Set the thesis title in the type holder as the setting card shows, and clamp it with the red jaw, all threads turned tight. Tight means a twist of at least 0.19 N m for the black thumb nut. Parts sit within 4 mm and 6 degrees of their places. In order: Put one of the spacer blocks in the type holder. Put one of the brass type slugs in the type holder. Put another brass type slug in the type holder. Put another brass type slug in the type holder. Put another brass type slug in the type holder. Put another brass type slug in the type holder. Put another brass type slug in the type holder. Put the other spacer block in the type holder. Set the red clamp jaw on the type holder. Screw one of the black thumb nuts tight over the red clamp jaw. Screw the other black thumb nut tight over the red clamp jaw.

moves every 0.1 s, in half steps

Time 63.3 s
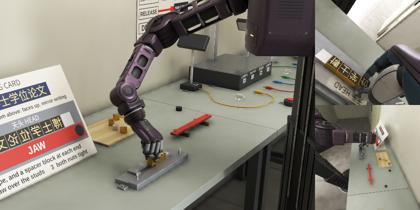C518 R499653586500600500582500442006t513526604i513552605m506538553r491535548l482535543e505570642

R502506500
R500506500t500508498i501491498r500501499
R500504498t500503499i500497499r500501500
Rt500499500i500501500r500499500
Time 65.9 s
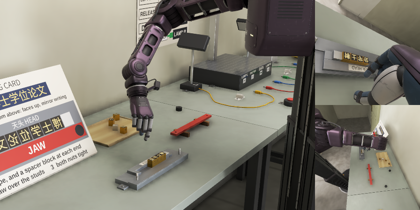C518 R492643609493600498529500404015t512520604i513559605m505536562r492534555l482532550e512559673

R471490592498570508500
R470492596500568510500
R469494602502566511500
R470494598502560511500e534462544
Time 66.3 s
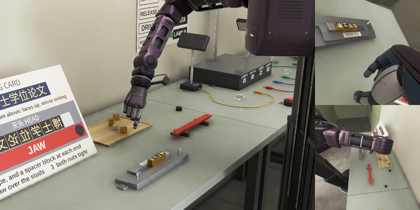C518 R485642630486599503481501402015t512520604i513559605m505536562r492534555l482532550e521551686

R473496582500548508500e534480535
R479498565501538506500e544506535
R478500567503536507500
R472500586507540507500
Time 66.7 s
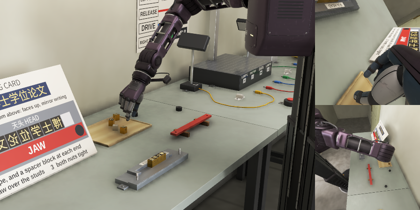C518 R481641643483598507457499409015t512520604i513559605m505536562r492534555l482532550e530551694

R467502605506544509500
R463504615508542510500
R463506615508536510500
R461510614508530510500
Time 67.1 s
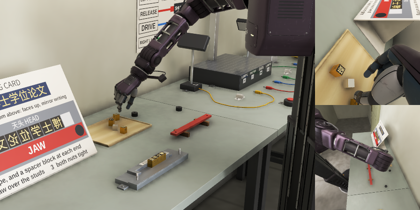C518 R473642669480596518432500427015t512520604i513559605m505536562r492534555l482532550e539554699

R461516611508524510500
R469518594507516507500
R476518571507510505500
R480516547
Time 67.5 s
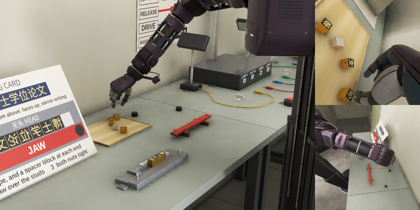C518 R467646686478595524425500434015t512520604i513559605m505536562r492534555l482532550e534552697

R490516529504502503500
R495512513
R501510504
hold
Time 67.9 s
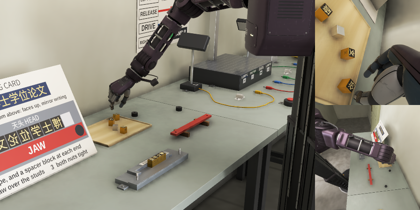C518 R466649690478594525424500435015t512520604i513559605m505536562r492534555l482532550e531553694

hold
R502500498
R502500498
hold
R500504498
R500516498502502500500
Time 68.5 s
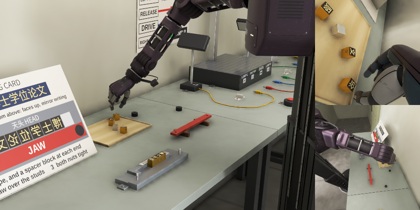C518 R466650690478594526424500435015t512520604i513559605m505536562r492534555l482532550e530553694

R500524498
R500526500
R498524500e495526487
R500520498e498524489
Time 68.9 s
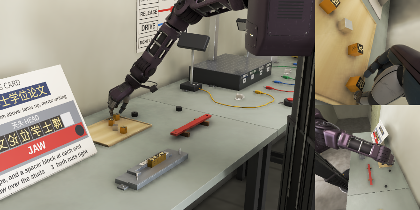C518 R465655691478594526424500435015t512520604i513559605m505536562r492534555l482532550e529558691

R502514498t500504500i500495500e499520494
R502508498
Ri500495500
R500500498t500503500i500494500
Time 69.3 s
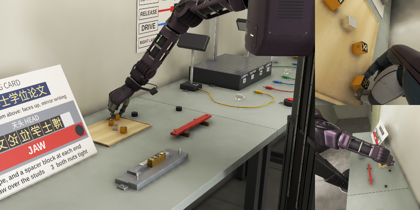C518 R465657691478594526424500436009t512524604i513554606m505536562r492534555l482532550e529561690

Rt500503500
Ri500498500
Ri501495498
Rt501507498i502491497m500500498r500500498l500501499
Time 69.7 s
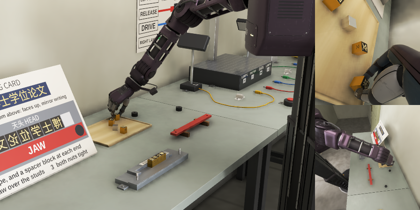C518 R465657691478594526424500436007t512524605i513552605m505536563r492534555l482532550e529561690

Rt501511497i502487496m500500497l500500498
R502498498i501489496r500500497l501500498
R503490496t501512496i501488496m500500497l501500498
R503480496r500500498l501500498
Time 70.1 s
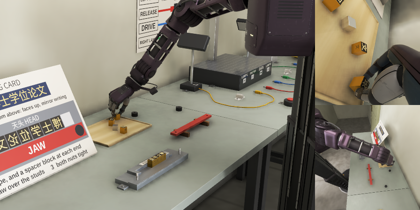C518 R465657691478594527424500436006t512525604i513550605m505537559r492534552l483533547e530561690

R503464496m500500497r500500498l500500498
R504454493500496500500
R507454475500478500500m500500497r500500498l500500498
R515460454500460500500
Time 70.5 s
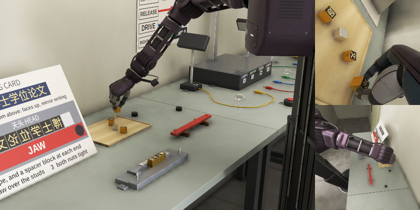C518 R466648688475594524430500428006t512525604i513551605m505537556r492533550l482533545e531554694

R522468433500442500500e486464499
R528476420500432498500m500500498r500501498l500501499e485474495
R532482413500428498500e480484490
R533486409500426498500e476488485
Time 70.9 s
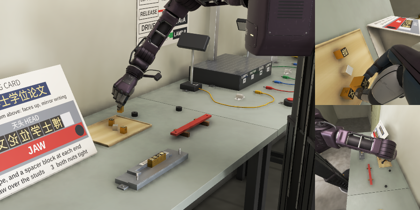C518 R471643671467594511470500405006t512525604i513551605m505537554r492534548l482534544e528547694

R532488402500426498500t502512497m500501499r499501499l500501499e473494480
R533488395498426498500e470498476
R533490388498428498500e467506471
R536492383500428498500e469510469
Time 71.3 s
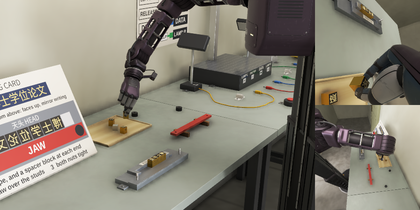C518 R477641649466594493521500402007t513525604i513551605m505538553r491535547l482535543e523546689

R536494381500432500500e466518465
R536496381500438500500r500501499l500501500e467520461
R537498379500446500500e464524454
R536498381500452500500
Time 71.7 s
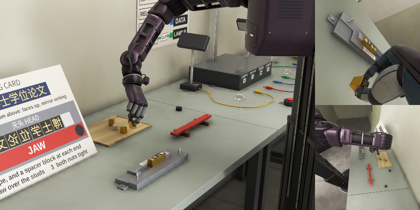C518 R484641625472594480559501420007t513525604i513551605m505538553r491536547l482535543e516550681

R536502381500458500500
R537504379500462500500
R535508378500470500500
R536510381500476500500
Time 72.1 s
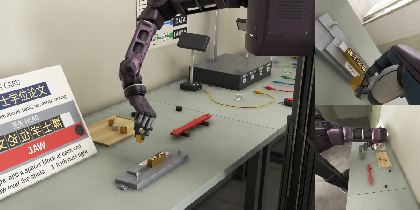C518 R491642600478594474578501437007t513525604i513551605m505538553r491536547l481535543e506552665

R533514396500482500500
R527516418498488500500
R520518441498494500500
R514518462500498500500
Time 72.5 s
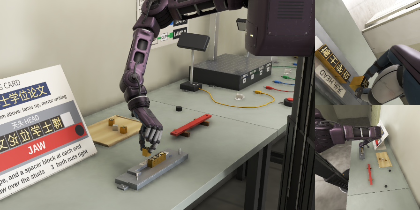C518 R496646584480594472582500443007t513525604i513551605m505538553r491536547l481535543e501556651

R509514477
R504510489
hold
R502502498
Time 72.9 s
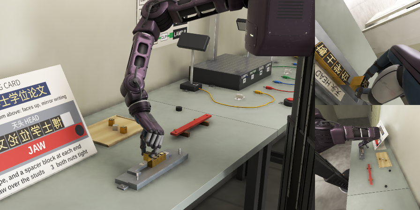C518 R496648582480594472582500443007t513525604i513551605m505538553r491536547l481535543e501558648

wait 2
Rt500512496
R502500498500498500500
R504506499
R504512499498498500500
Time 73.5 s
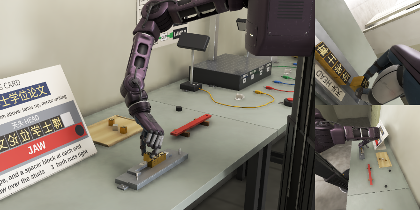C518 R496649582481594472583500444006t512525604i513551605m505538553r491536547l481535543e501559648

R502516498
R502518500
R502518500
R502512500
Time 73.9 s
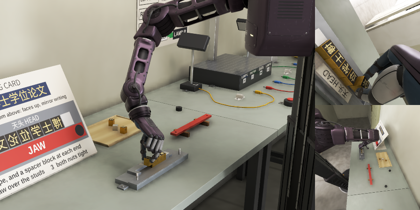C518 R497652582481594471583499444006t512525604i513551605m505538553r491536547l481535543e503563647

R502506500
R500504502
R500506500
R500506500
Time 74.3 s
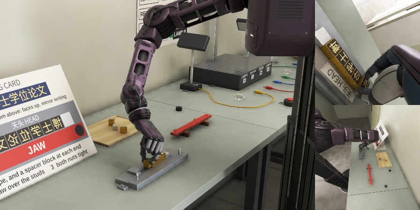C518 R497654583481594471583499444006t512526604i513551605m505538553r491536547l481535543e503564647

R500506498
R500504498t501506498i501494498
Rt500499500i500499500
Rt500498500i500502500
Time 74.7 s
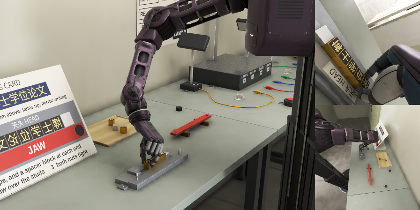C518 R496655583481594471583499444007t513525604i513552606m505538553r491536547l481535543e503565647

R502500498t500496500i500504500
Rt500494500i500507499m500500502r500500501l500500501
Rt500496500m500501503r500498505l501498504
Rt500499501i500503500m500500505r500499504l500499503
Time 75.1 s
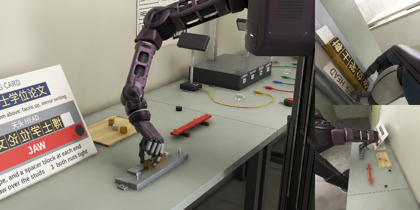C518 R496655583481594471583500444016t512520604i513558605m505538555r491535548l482535544e503565647

Rm500500505r500498503l501498504
Rm500499504r500500504l500499503
Rl501499503
Rm500500502
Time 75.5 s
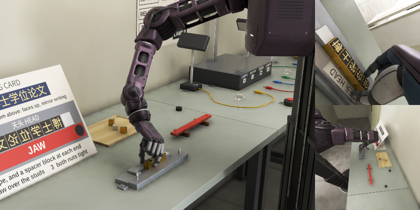C518 R496655583481594471583499444016t512520605i513559605m505537559r491534553l482533548e503565647

Rr500500502l500500501
Rl500500501
Rm500500501
R502492498
R502480500m500499501
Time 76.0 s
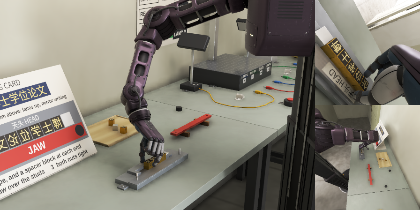C518 R497654583481594471583499444015t512520605i513559605m506537561r491534556l482533550e503565647

R499468506502504500500
R496460511502512498500
R490462529502528498500
R485468546505542497500
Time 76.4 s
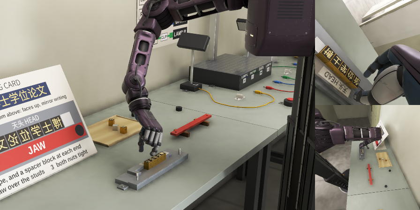C518 R495647587478594475574500433015t512520605i513559605m506537562r491534556l482533550e502557652

R477476565505556495500
R473480574505566493500
R470484580504570491500
R470488578504570491500
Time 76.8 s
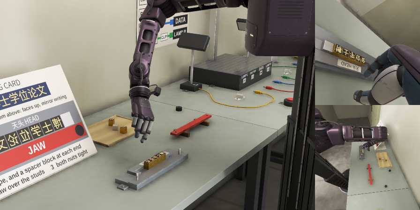C518 R489643604475596490537499407015t512520605i513559605m506537562r491534556l482533550e505550666

R470490578504570493500
R470492578502570492500
R468494577500572492500
R468496579500572492500
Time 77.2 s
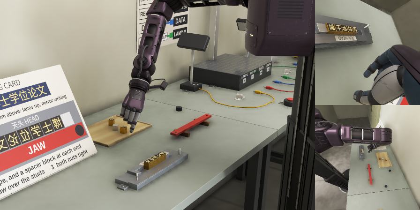C518 R482642620480598502486499401015t512520605i513559605m506537562r491534556l482533550e511546677

R468496579500570492500
R468496579498570491500
R468498579498570491500
R468500579495570493500
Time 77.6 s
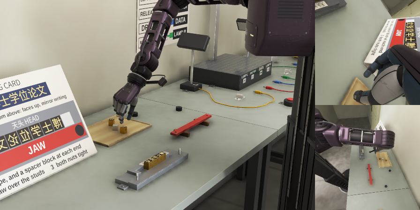C518 R476641637489599508441500420015t512520605i513559605m506537562r491534556l482533550e517544684

R467502581495570495500
R467504583495572495500e536518532
R467504581495570495500e539526530
R469506582493570496500
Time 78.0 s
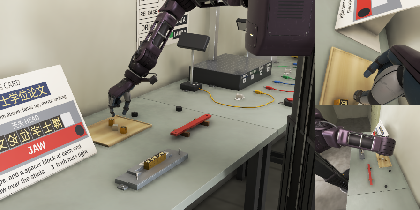C518 R469642655497600507409500459015t512520605i513559605m506537562r491534556l482533550e524547690

R469508582492570498500
R470512580492568498500
R474514570494562501500
R478516557494550501500
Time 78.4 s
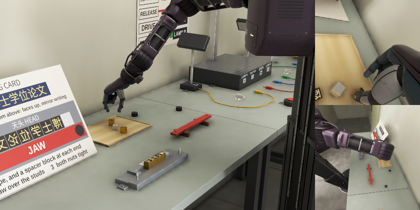C518 R464645671500600502400500504015t512520605i513559605m506537562r491534556l482533550e527552692

R483516542496538501500
R488516528498526502500
R495514515500514500500
R499510506500506500500
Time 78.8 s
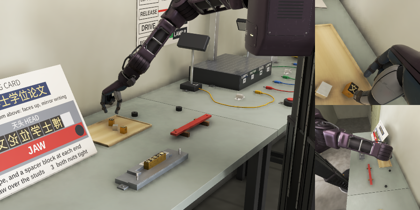C518 R462648676500600500402501520015t512520605i513559605m506537562r491534556l482533550e527555690

R500506500
hold
hold
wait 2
R503508496502498500500
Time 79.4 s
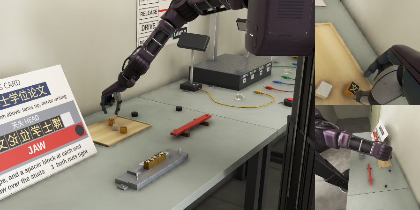C518 R462649676500600499402500521015t512520605i513559605m506537562r491534556l482533550e527556690

R503520496
R503526496502498500500
R502526498
R502522498
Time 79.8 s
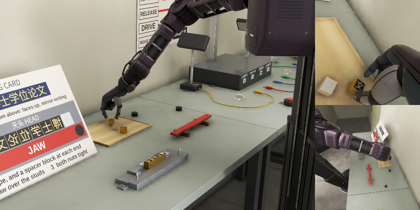C518 R462654676500600501402500519015t512520605i513559605m506537562r491534556l482533550e526560688

R502516498t500506500i500495500
R502510498
R502506498t500506500i500495500
Rt500506500i500495500
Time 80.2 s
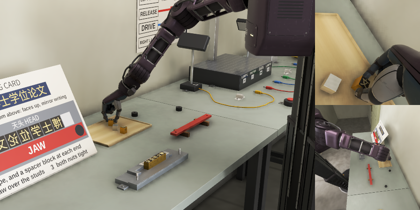C518 R462657676500600501402500519008t512525605i513555605m506537562r491534556l482533550e526562687

Rt500502500
Rt501505498i501495498
Rt501509497i501491497m500500498r500500498l500500498
Rt502513496i502488496m500500497l501500498
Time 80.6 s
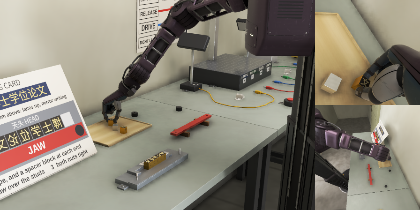C518 R462657676500600501402500519005t513527605i513553605m506537561r492534555l482533549e526562687

Rt501513496r500500497
R500498498m500500497l501500498
R500494498r500500498
R500486498m500500497r500500498l500500498
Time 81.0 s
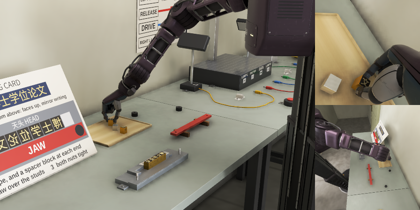C518 R462656676500600501402500519005t513527605i513553605m506537558r492534552l483533547e526562687

R502472498e500476510
R502458498m500500497r500500498l500500498e505466517
R507450483e506464520
R519454455500504500500m500500498r500500498l500501498e507472516
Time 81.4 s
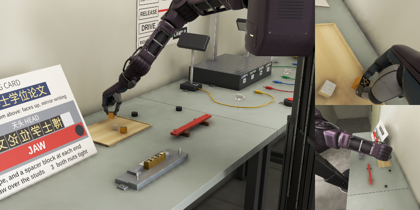C518 R463648674500600501402500520005t512527605i513553605m506537554r492534550l482533545e527556690

R531460425500510500500e501484506
R539468400500512500500e493496495
R543476386500514500500m500501499r500501499l500501499e481506482
R544484382500514500500e470516467
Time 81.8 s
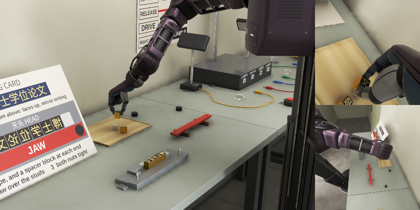C518 R470642653499600501404499529005t512527605i513553605m506537553r492534548l482534543e525555689

R544488380500514500500e462524456
R542492382500514500500e458530445
R538494393500512500500r500501499
R532496413500510500500
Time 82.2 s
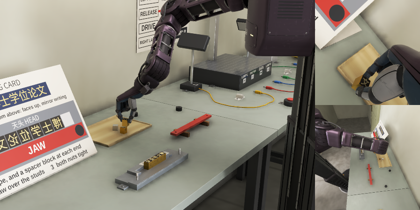C518 R478641631499600501407499537005t512527605i513553605m506538553r492535548l482535543e517560679

R528498420500508498500e467520442
R530500414498510498500e437480410
R531500406500510500500e414444369
R531498398502512500500e421436337
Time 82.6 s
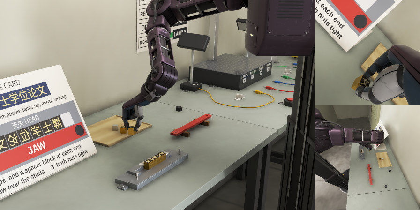C518 R484641613499600500410500543005t512527605i513553605m506538553r492535547l482535543e505558660

R533502388502514500500e446452324
R536506381500516500500e475478330
R537510385500514500500e498494349
R532514400500512498500e512508380
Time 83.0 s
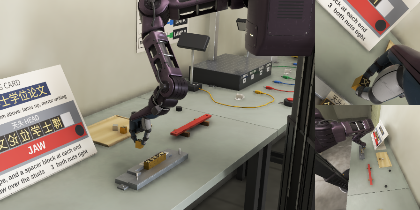C518 R491643590499600500415499552005t512527605i513553605m506538553r492535547l482535543e498552626

R524516419500510498500e518516410
R518518440e517518438
R512518462500504500500e514520462
R508516481
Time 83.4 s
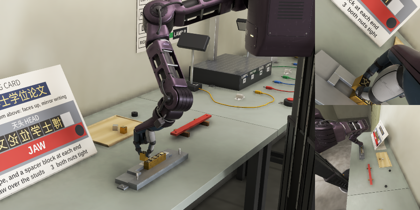C518 R493646579500600501417500556005t512527605i513553605m506538553r492535547l482535543e501556612

R504510493
hold
hold
R502502500
R502506500
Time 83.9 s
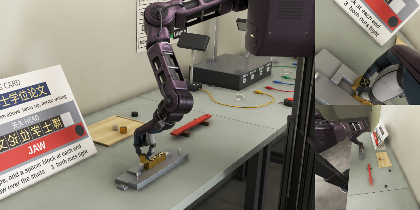C518 R494648578500600501417500556005t512527605i513553605m506538553r492535547l482535543e502558611

R502510500498502502500
R502516500
R502518500500502500500e507522505
R502518500e507524505
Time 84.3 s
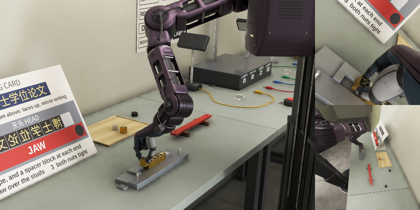C518 R494651578500600500418500557005t512527605i513553605m506538553r492535547l482535543e503561612

R502516500e505518505
R502510502e503512505
R499504504
R501504504
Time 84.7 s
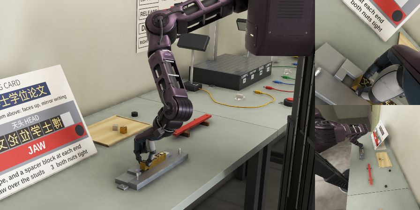C518 R494653579500600500418500558005t512527605i513553605m506538553r492535547l482535543e504563613

R502506502
R502506500
R500506500t501509497i501491497r500501500
R500504500t500503499i500497499r500501500
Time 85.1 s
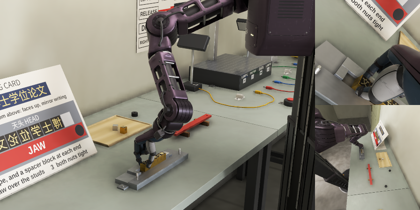C518 R494655579500600500418500558006t512527605i513553605m506538553r492536547l482535543e504564613

Rt500499500i500501500r500499500
Rt500497500i500504500r500499500
Rt500496500i500505500
Rt500494500i500506500m500499504r500500503l500500501
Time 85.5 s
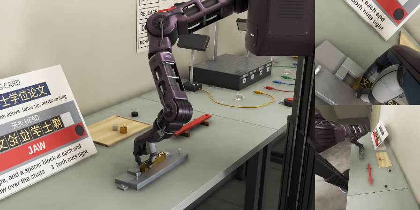C518 R494655579500600500418500558010t512524605i513555605m506538553r492535547l482535543e504565613

R502500498i500503500m500498506r500499503l500499504
Rm500499506r500499506
Rt501500500m499500505l500499502
Rl500500501
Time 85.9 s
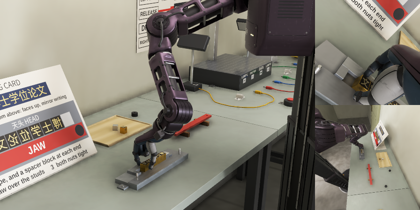C518 R494655579500600500418500558016t512519605i513559605m506536560r492534553l482534547e504565613

Rm500500502r500500502l500500501
hold
Rm500500501l501499503
hold
R502494500t500498500i500501500
R502486500
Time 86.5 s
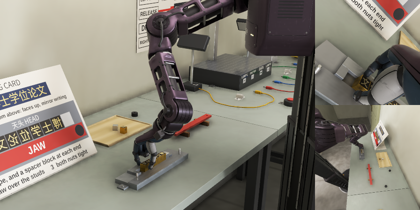C518 R494655579500600500418500558016t513520605i513560605m505536562r492534555l482533550e504564613

R499474504e489476502
R498464510e485462505
R492458529500498500500e479456522
R485462556
